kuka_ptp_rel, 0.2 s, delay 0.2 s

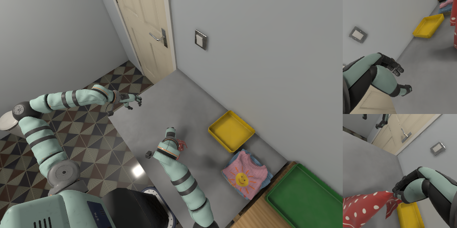R joints 84 19 -46 94 84 -99 65, 491 117 279, 7 6 -100, 69 72 9, 0, tips 12 37 103, 18 43 105, 4 44 104. L joints 70 113 -61 120 108 -50 34, 455 385 272, 7 -2 -100, -98 21 -7, 33, tips 12 -17 104, 17 -62 105, 4 -62 105. Torso joints 243. Base. Camera 394 -127 983, 22 43 -88, 78 -61 -11

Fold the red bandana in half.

R: PTP_REL {A1 -2.83, A2 2.58, A3 0.29, A4 3.20, A5 -0.31, A6 0.71, A7 -1.05}
L: PTP_REL {A1 -0.18, A2 -0.38, A3 0.02, A4 0.42, A5 -1.08, A6 0.11, A7 1.08}
L: GRIP(33.4)
